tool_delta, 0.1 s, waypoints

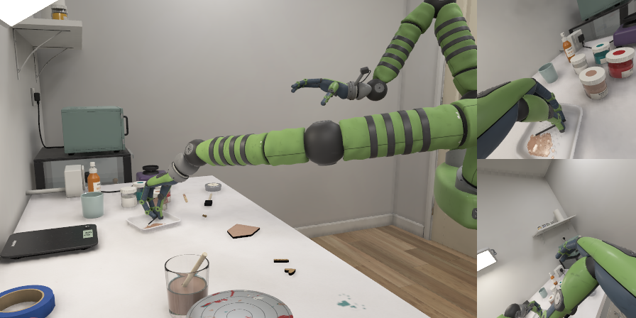R 241 21 1370, -80 30 -52, -60 -36 71, 118, tips 15 -28 141, 23 110 144, 6 110 144. L -249 377 1168, -15 98 13, 96 17 -20, 1, tips 15 -34 146, 23 -50 144, 6 -51 144. Camera 400, 0 17 98, 100 1 0

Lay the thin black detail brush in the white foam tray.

R500500500500500500500 L500500499500500500504t500502501i500497500m500497500
